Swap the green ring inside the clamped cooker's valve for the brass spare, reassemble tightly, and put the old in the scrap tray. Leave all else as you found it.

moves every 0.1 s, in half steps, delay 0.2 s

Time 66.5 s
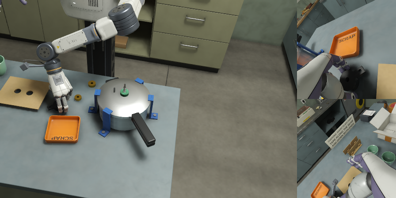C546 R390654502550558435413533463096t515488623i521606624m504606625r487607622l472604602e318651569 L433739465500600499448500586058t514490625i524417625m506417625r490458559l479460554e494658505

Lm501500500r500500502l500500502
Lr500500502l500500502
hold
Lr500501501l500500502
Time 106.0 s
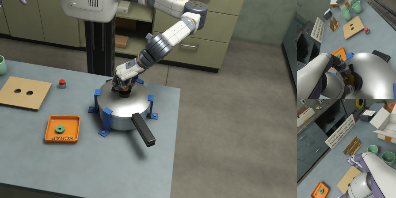C546 R390654502550558435413533463096t515488623i521606624m504606625r487607622l472604602e318651569 L499703461500600499600500491022t516470624i524433625m506434625r490457556l478458551e561663525

L503500501502462499500t500501500i499498500m500499500e526492524
L503500501502420499500t500503500i499496500m500497500
L503500501500396500500t500506500i499495500m500495500
L501500502500394500500t500507500i500495500m500495500r500500503l500501501
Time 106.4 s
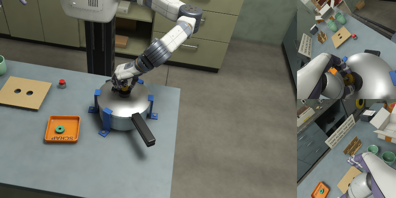C546 R390654502550558435413533463096t515488623i521606624m504606625r487607622l472604602e318651569 L500703461500600500600500493026t516472624i524431625m506432625r490457556l478458551e564662528

L498500501501400502500t499505500i500497500m500497500r500502506l501502505e539480549
L496498500499406503500i500501500r500501504l500502504
L497500499498408501500r500502505l501502505
L498500501500408500500l501501504
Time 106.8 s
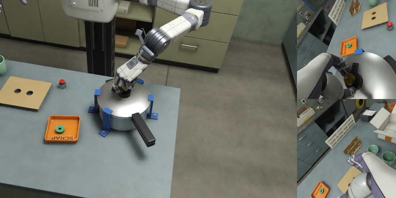C546 R390654502550558435413533463096t515488623i521606624m504606625r487607622l472604602e318651569 L500703461500600500579500561037t516478624i524426625m506427625r490458560l478460554e572659537

L500500500500406500500r500502503l501500504
L499500498500404500500r500500502l500500502e475492471
L499500498500398500500r500500502l500500501
L497500499500388500500
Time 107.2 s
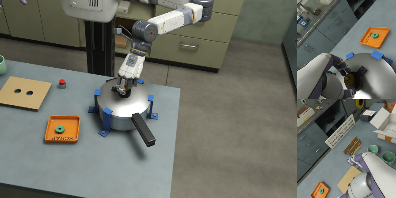C546 R390654502550558435413533463096t515488623i521606624m504606625r487607622l472604602e318651569 L500703461500600500526500597036t515479624i524428625m506427625r490460564l479461559e571656536

L497500499502384499500e427474432
L497500499502382499500e418468433
L499500498502382499500e407470434
L498500501502382499500t500499500i500501500m500501500e402456445
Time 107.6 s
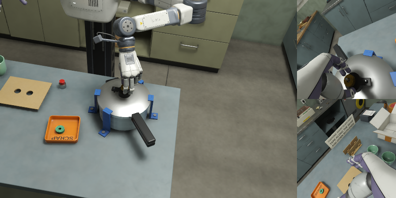C546 R390654502550558435413533463096t515488623i521606624m504606625r487607622l472604602e318651569 L499703461499600500450500587036t515479624i524428625m506427625r490460566l479461559e557652524

L498500501503396498500t500495500i500505500m500505500e408448460
L500498500502418499500
L501498502502450499500i500505500m500505500
L501500502502476499500t500496500i500505500m500505500e480498491
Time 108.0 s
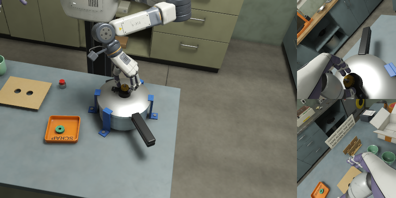C546 R390654501550558435413533463096t515488623i521606624m504606625r487607622l472604602e318651569 L499703461500600499404500528031t515476624i524431625m506430625r490460566l479461559e541644515

Lt500501500i500505500m500505500
Li500505500m500505500
L500502500500516500500t500497499i500501499m500501499
L500502500500538500500t501489498i499504498m500503498r500500499l500500499
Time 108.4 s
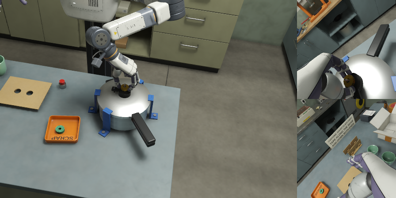C546 R390654502550558435413533463096t515488623i521606624m504606625r487607622l472604602e318651569 L499703461500600500401500512026t515476625i524435626m506435626r490460566l479461559e538644514

L498500501500568500500t501483496i499506498m500505497r500500497l501500497
L500500500500594500500t501482495i499508498m500507497e566494540
L500500500500612500500m500508497r500500497l501499497
L502500499500618500500i499509498r500500497l501499497
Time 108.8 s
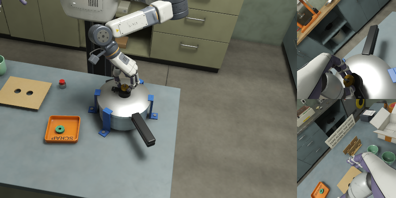C546 R390654502550558435413533463096t515488623i521606624m504606625r487607622l472604602e318651569 L499703461500600500410500544022t516473624i524436625m506436625r490460564l479461558e547643519

L502500499501618502500t500484496e588524566
L500500500499616503500r500500497l500500498
L500500500498612501500
L501500502498602501500r500499497l500500498e550528549
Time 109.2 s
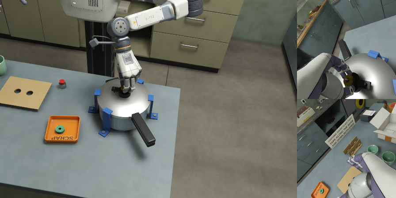C546 R390654502550558435413533463096t515488623i521606624m504606625r487607622l472604602e318651569 L499703461500600501472499596022t516473624i524436626m506436625r490460561l479460554e564648531

L500500500501596502500
L502500499501590502500
L502500499501586502500i498509497r500499499l500499499
L502500499499586503500
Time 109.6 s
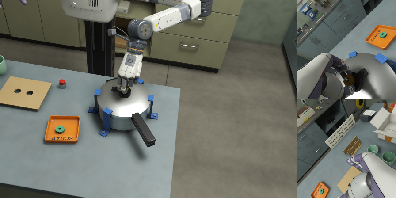C546 R390654502550558435413533463096t515488623i521606624m504606625r487607622l472604602e318651569 L499703461501600500543499590022t516473624i524436626m506436625r490459558l479460552e572653538

L500500500500590500500e487540475
L502500499500594500500r500499499l500499499e477552462
L502500499501602502500
L502500499501608502500
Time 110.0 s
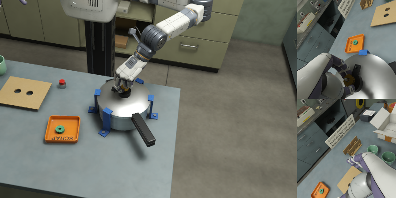C546 R390654502550558435413533463096t515488623i521606624m504606625r487607622l472604602e318650569 L499703461501600500588499548022t516473624i524436626m506436625r490458557l478459551e569661534

L500500500500598500500
L500500500500574500500
L500498500502542499500e465492472
L500500500502516499500
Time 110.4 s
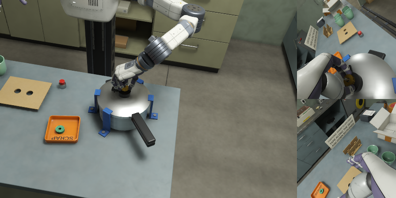C546 R390654502550558435413533463096t515488623i521606624m504606625r487607622l472604602e318650569 L499703461500600499598500481022t516472624i524435626m506436625r490458556l478458551e559664523

hold
hold
hold
L502500499500476500500t499492498i499505499m500504499
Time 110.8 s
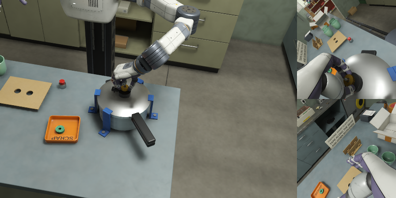C546 R390654502550558435413533463096t515488623i521606624m504606625r487607622l472604602e318651569 L499703461500600500595500469022t516472624i524435626m506436625r490458556l478458551e557663521

L502500499500450500500t500499500i500501500m500501500
L503500501500420500500t500502500i500498500m500498500
L502500499500400500500t501504500i500496500m500496500
L502500499500396500500t500506500i499493500m500493500r500501502l500501501e552480560
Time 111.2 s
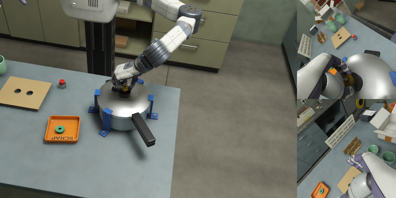C546 R390654502550558435413533463096t515488623i521606624m504606625r487607622l472604602e318651569 L499703461500600500600500492024t515474624i524435626m506435626r490458556l478458551e563663527

L500500500500402500500t500504500i499493499m500494499r500501504l500501504
L498498501500406500500i500497500m500497500l500501503
L497498502498408501500r500501506l501501505
L498500501498408501500i500501500l500500503
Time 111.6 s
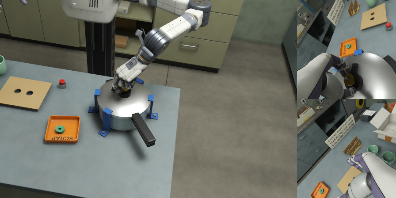C546 R390654502550558435413533463096t515488623i521606624m504606625r487607622l472604602e319651569 L499703461501600500580499560036t516478624i524427625m506428625r490459559l478459553e572660537

L500502500500406500500r500501505l500500503
L499500498501404502500r500500502
L499500498500398500500t499500500r500500502l501501503
L499500498500392500500
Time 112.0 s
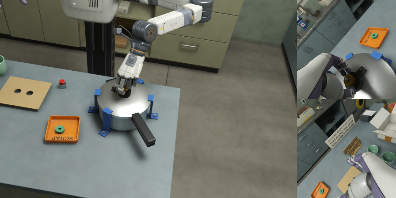C546 R390654502550558435413533463096t515488623i521606624m504606625r487607622l472604602e319651569 L499703461500600500527500596036t516479624i524428625m506428626r491460565l478460557e570657536

L499500498500384500500l500500501
L499500498502382499500l500501500
L500500500502382499500e409480431
L498502501503382498500l501500500e404460441
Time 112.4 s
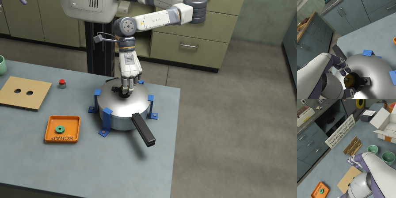C546 R390654502550558435413533463096t515488623i521606624m504606625r487607622l472604602e319651569 L499703461499600499452500588036t515479624i524428625m506428626r491460566l478460559e558653524

L498502501503394498500t500495500i500505500m500506500e410446459
L498500501502418499500e426450474
L500498500502446499500t500495500i500505500m500506500e452468487
L503498501502474499500t500496500i500505500m500506500
